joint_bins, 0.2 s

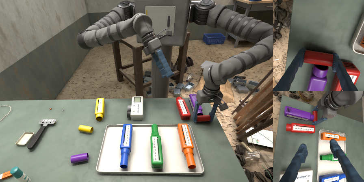R joints 76 20 -73 118 92 -89 -6, 449 122 233, 25 55 -80, 73 44 53, 58. L joints 70 61 -89 108 -132 93 44, 471 319 21, 0 0 -100, 38 -92 0, 63. Camera 1073 225 609, -74 -31 -60, -35 94 -6

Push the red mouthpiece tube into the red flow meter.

121 122 126 121 119 129 122 94 139 131 130 133 132 142 123 102
